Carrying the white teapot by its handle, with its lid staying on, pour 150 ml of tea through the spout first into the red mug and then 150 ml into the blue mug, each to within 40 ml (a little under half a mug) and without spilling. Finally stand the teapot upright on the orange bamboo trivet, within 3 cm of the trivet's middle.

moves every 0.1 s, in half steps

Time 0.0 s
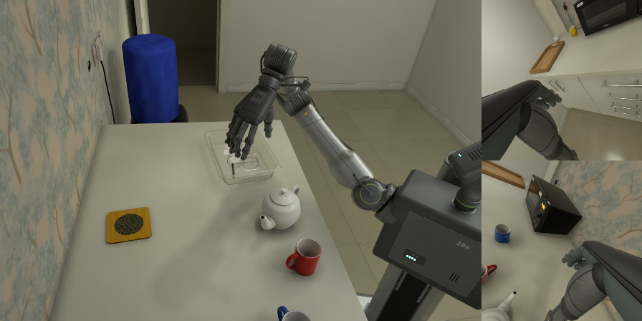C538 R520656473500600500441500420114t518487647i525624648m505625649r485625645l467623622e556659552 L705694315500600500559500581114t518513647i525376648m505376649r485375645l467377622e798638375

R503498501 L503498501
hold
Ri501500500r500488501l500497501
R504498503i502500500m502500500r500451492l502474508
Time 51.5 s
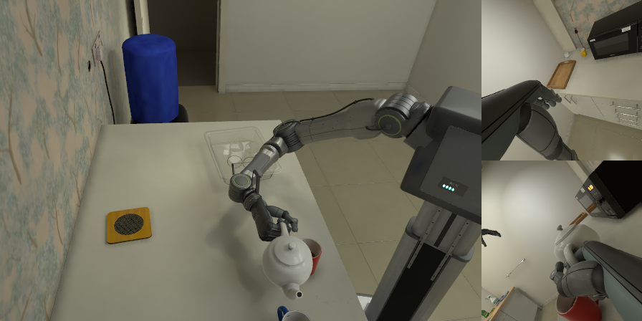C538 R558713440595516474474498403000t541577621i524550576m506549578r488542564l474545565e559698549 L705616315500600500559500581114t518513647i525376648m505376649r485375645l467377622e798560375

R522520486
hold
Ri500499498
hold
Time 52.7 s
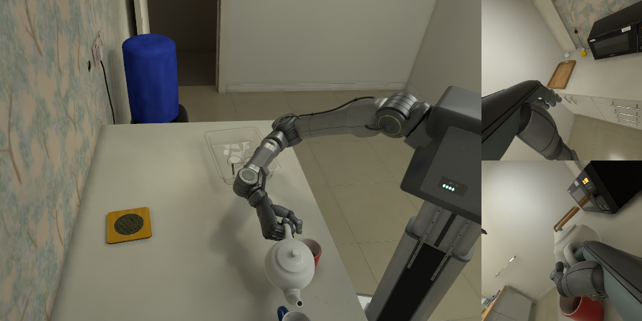C538 R560710439594522475471512405000t541577621i525550575m506549578r489543564l474545565e558693552 L705616315500600500559500581114t518513647i525376648m505376649r485375645l467377622e798560375

R505438488532500506500m504494486
R504432482532500506500r498508514
R504426478532500506500i500499498
R505422475533500508500
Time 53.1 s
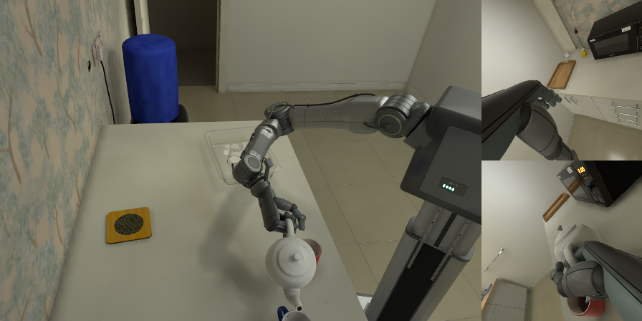C538 R560701436594528480472532410000t541577621i525550575m506549578r489543564l474545565e549681551 L705616315500600500559500581114t518513647i525376648m505376649r485375645l467377622e798560375

R506422472530500507500
R505434475524500508500r498507515
R505448479516502505500i499498498
R503466487
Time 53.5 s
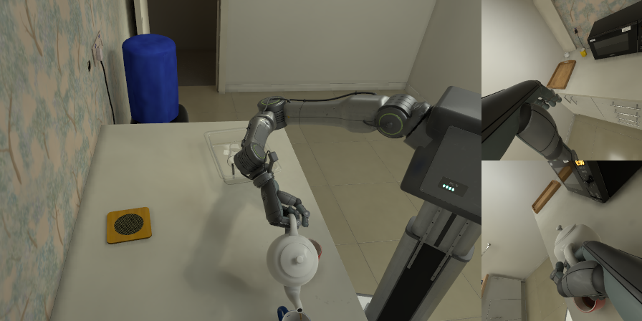C538 R560692433593532485471546416000t541577621i524550575m506549578r489543564l474545565e540672546 L705616315500600500559500581114t518513647i525376648m505376649r485375645l467377622e798560375

Rm504495486
R502488499496500505500
Ri500499498
hold
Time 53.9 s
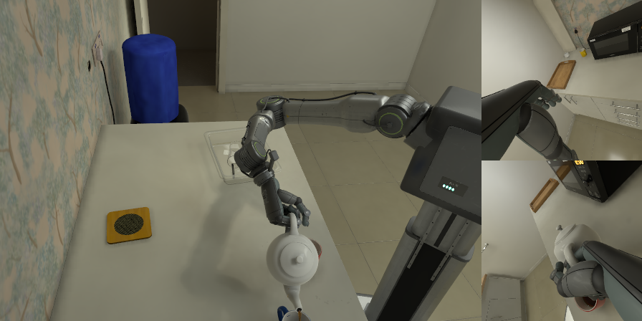C538 R560690432593533486471548417000t541577621i525550576m506549578r489543564l474545565e539671545 L705616315500600500559500581114t518513647i525376648m505376649r485375645l467377622e798560375

hold
hold
hold
Rr497507515
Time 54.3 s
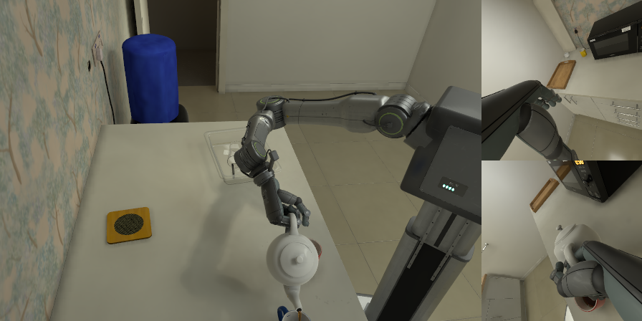C538 R560690432593533486471548417000t541577621i525550576m506549578r489543564l474545565e539671545 L705616315500600500559500581114t518513647i525376648m505376649r485375645l467377622e798560375

hold
hold
Ri499500499
Rr498508514
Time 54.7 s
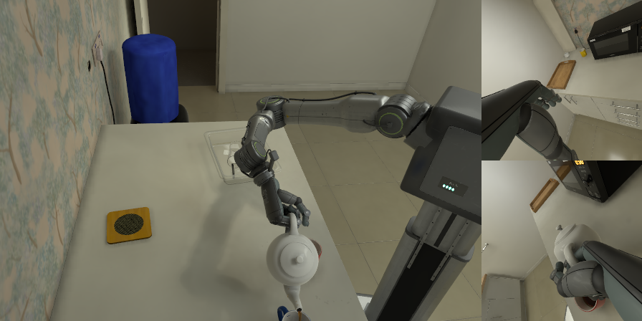C538 R560690432593533486471548417000t541577621i524550576m506549578r488542565l474545565e539671545 L705616315500600500559500581114t518513647i525376648m505376649r485375645l467377622e798560375

Rm504494486
hold
hold
Ri500499498
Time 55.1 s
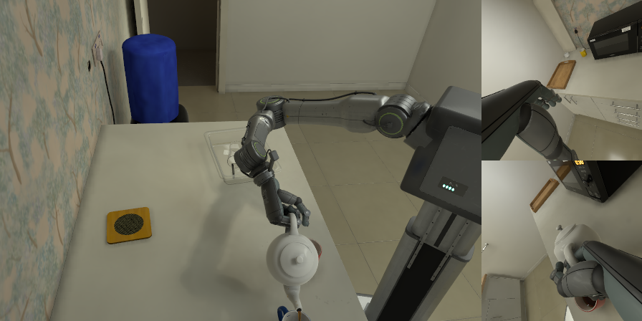C538 R560690432593533486471548417000t541577621i524550576m506549578r488543564l474545565e539671545 L705616315500600500559500581114t518513647i525376648m505376649r485375645l467377622e798560375

hold
hold
Rr499507514
hold
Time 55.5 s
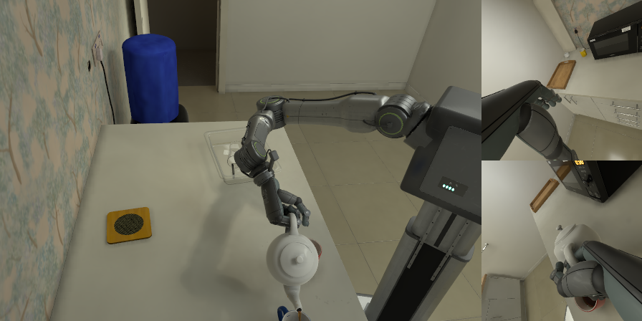C538 R560690432593533486471548417000t541577621i524550576m506549578r488543564l474545565e539671545 L705616315500600500559500581114t518513647i525376648m505376649r485375645l467377622e798560375

hold
hold
hold
hold
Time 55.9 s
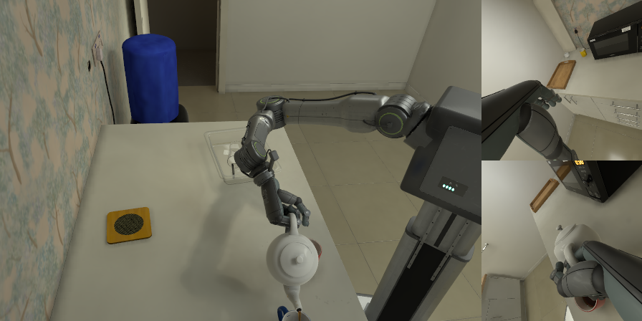C538 R560690432593533486471548417000t541577621i525550576m506549578r489543564l474545565e539671545 L705616315500600500559500581114t518513647i525376648m505376649r485375645l467377622e798560375

hold
Rm504495486
hold
hold
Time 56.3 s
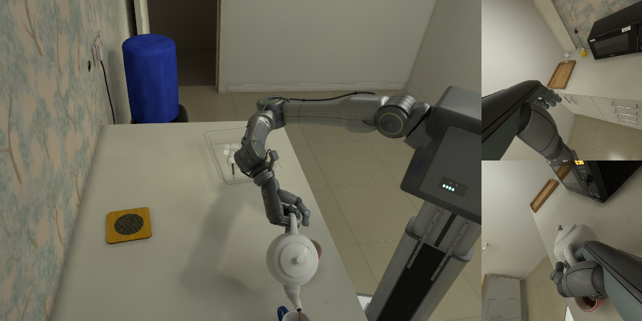C538 R560690432593533486471548417000t541577621i525550576m506549578r489543564l474545565e539671545 L705616315500600500559500581114t518513647i525376648m505376649r485375645l467377622e798560375

hold
hold
hold
hold
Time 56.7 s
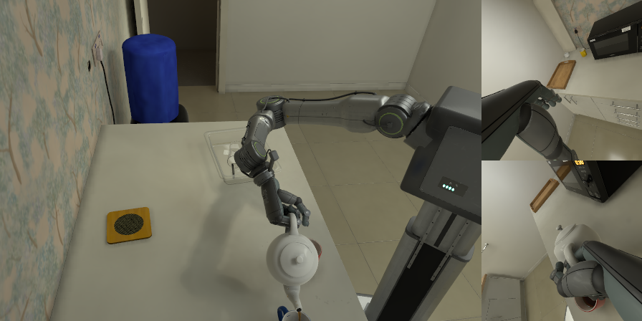C538 R560690432593533486471548417000t541577621i525550576m506549578r489543564l474545565e539671545 L705616315500600500559500581114t518513647i525376648m505376649r485375645l467377622e798560375

hold
Rm504494486
Rr498508514
hold
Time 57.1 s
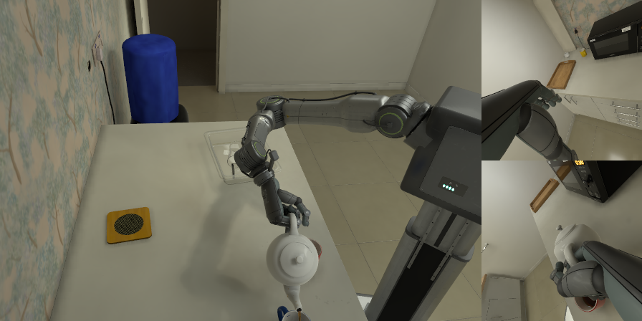C538 R560690432593533486471548417000t541577621i525550576m506549578r489543564l474545565e539671545 L705616315500600500559500581114t518513647i525376648m505376649r485375645l467377622e798560375

hold
hold
hold
hold
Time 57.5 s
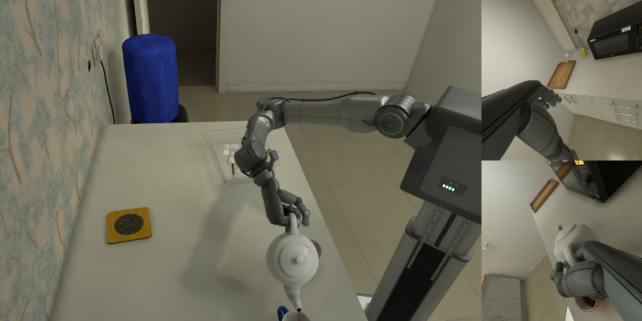C538 R560690432593533486471548417000t541577621i525550576m506549578r489543564l474545565e539671545 L705616315500600500559500581114t518513647i525376648m505376649r485375645l467377622e798560375

hold
Rr498507515
hold
hold
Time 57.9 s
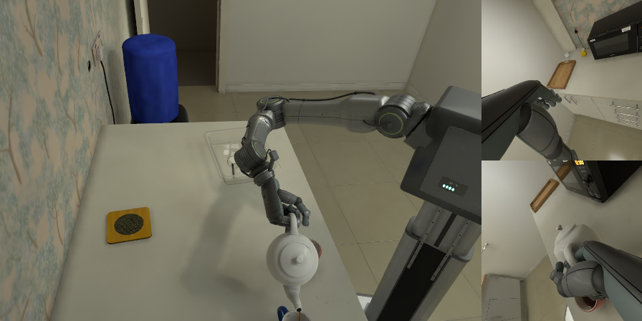C538 R560690432593533486471548417000t541577621i525550576m506549578r489543564l474545565e539671545 L705616315500600500559500581114t518513647i525376648m505376649r485375645l467377622e798560375

hold
hold
hold
hold
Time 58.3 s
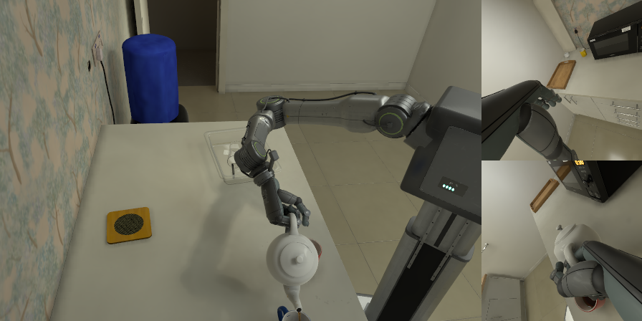C538 R560690432593533486471548417000t541577621i525550576m506549578r489543564l474545565e539671545 L705616315500600500559500581114t518513647i525376648m505376649r485375645l467377622e798560375

hold
hold
hold
Rm504495486r497507514
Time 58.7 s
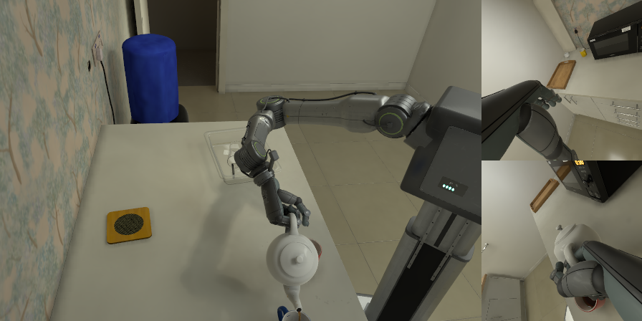C538 R560690432593533486471548417000t541577621i525550576m506549578r489543564l474545565e539671545 L705616315500600500559500581114t518513647i525376648m505376649r485375645l467377622e798560375

hold
hold
hold
hold
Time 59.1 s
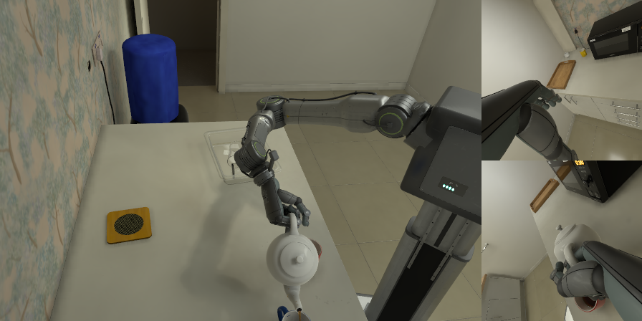C538 R560690432593533486471548417000t541577621i524550576m506550578r488543564l474545565e539671545 L705616315500600500559500581114t518513647i525376648m505376649r485375645l467377622e798560375

hold
Rm504494486r498508514
hold
hold
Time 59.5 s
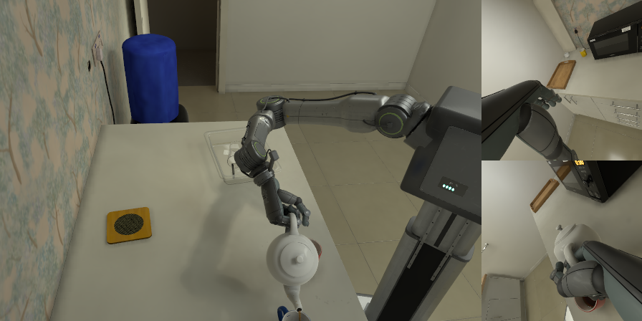C538 R560690432593533486471548417000t541577621i524550576m506549578r488543564l474545565e539671545 L705616315500600500559500581114t518513647i525376648m505376649r485375645l467377622e798560375

Rr499507514
hold
hold
hold
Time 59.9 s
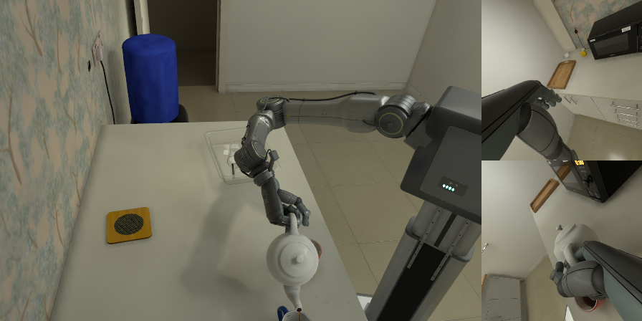C538 R560690432593533486471548417000t541577621i525550576m506549578r489543564l474545565e539671545 L705616315500600500559500581114t518513647i525376648m505376649r485375645l467377622e798560375

hold
hold
hold
hold
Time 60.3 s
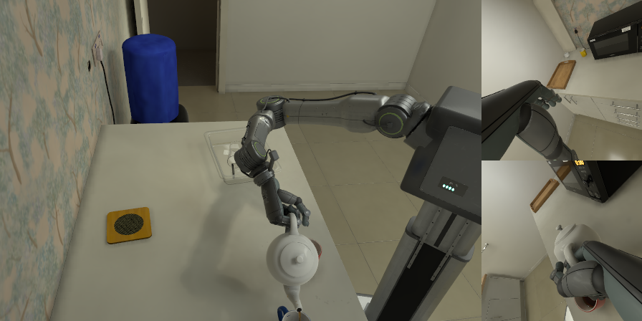C538 R560690432593533486471548417000t541577621i525550576m506549578r489543564l474545565e539671545 L705616315500600500559500581114t518513647i525376648m505376649r485375645l467377622e798560375

hold
hold
hold
hold
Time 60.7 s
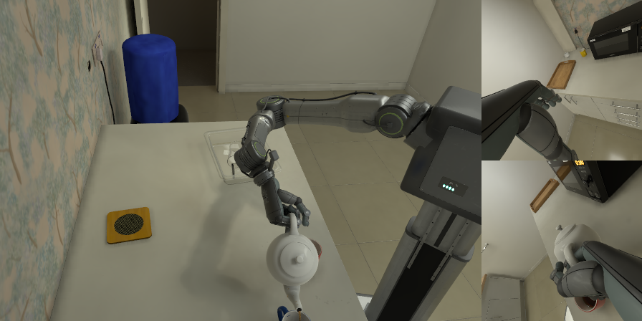C538 R560690432593533486471548417000t541577621i525550576m506549578r489543564l474545565e539671545 L705616315500600500559500581114t518513647i525376648m505376649r485375645l467377622e798560375

hold
hold
hold
hold
